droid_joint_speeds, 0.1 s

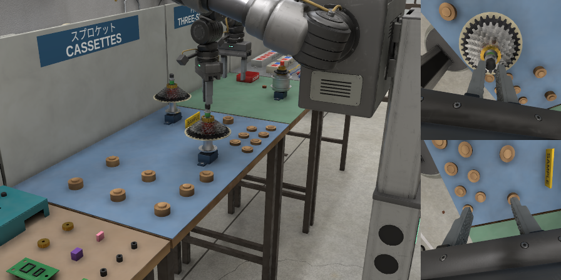R joints 115 32 -121 111 -66 13 76, 498 -248 217, 0 0 -100, 100 0 0, 60. L joints 109 0 -110 100 -67 15 55, 468 8 206, 0 0 -100, 71 -71 0, 17. Torso joints 825. Base. Camera -190 1253 648, 43 -82 -38, -89 -46 0

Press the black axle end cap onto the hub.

[0.00, 0.00, 0.00, -0.01, 0.00, 0.00, -0.01, 0.45, 0.00, 0.00, 0.00, -0.01, 0.00, 0.00, -0.01, 1.00, 0.000, 0.000, 0.000, 0.00]
